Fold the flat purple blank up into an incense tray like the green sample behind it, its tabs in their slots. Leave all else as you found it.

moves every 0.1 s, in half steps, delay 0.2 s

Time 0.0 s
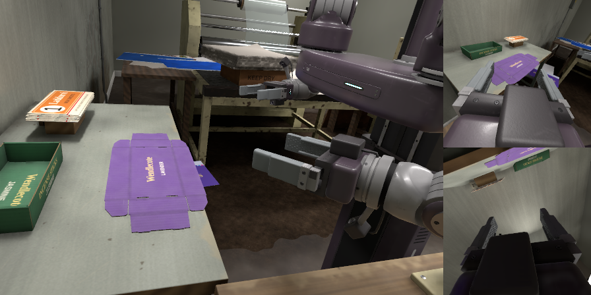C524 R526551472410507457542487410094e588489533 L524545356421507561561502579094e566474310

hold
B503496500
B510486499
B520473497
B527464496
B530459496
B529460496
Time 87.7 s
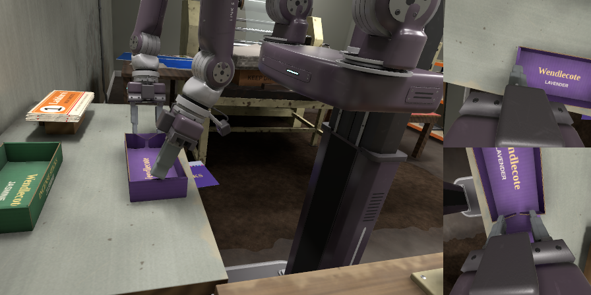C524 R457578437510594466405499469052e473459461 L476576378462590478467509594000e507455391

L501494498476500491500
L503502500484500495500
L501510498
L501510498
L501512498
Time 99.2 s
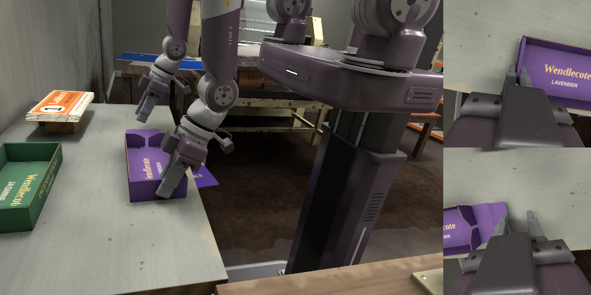C524 R444578466459591489468498595042e484457472 L478585378460590484467502594010e506464387

R502528501
R505516494
R504506488
R507502485
R507498485
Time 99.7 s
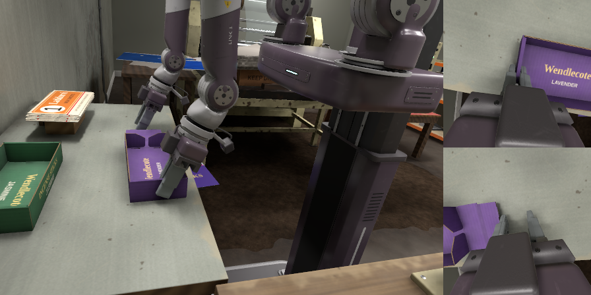C524 R444586468459591489468498595042e480466475 L478585378460590484467502594010e506464387

R506486487
R506472487
R507464485
R508460481
R509458476
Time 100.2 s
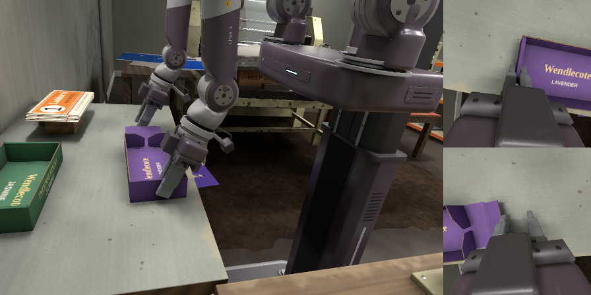C524 R445582465459591489469497595041e481463472 L478585378460590484467502594010e506464387

R511456470
R512458459
R515462448
R520470437
R522478431497500500500
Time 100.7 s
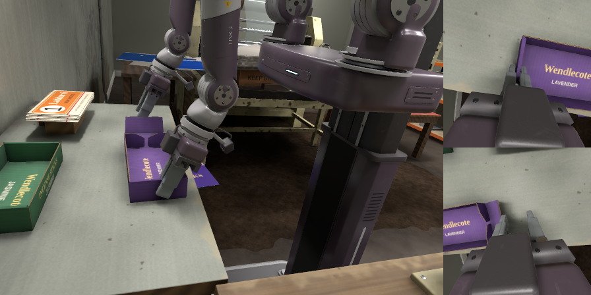C524 R448571456459591489469497595041e487453467 L478585378460590484467502594010e506464387

R521490435496500499500
R518500445
R510502467
hold
R500500497498500499500
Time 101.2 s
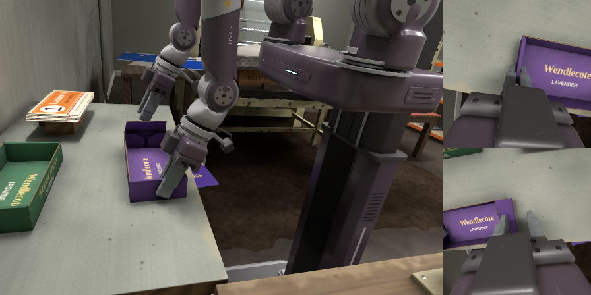C524 R453567440460591488469499595042e493448455 L478585378460590484467502594010e506464387

hold
R500500500
hold
hold
hold
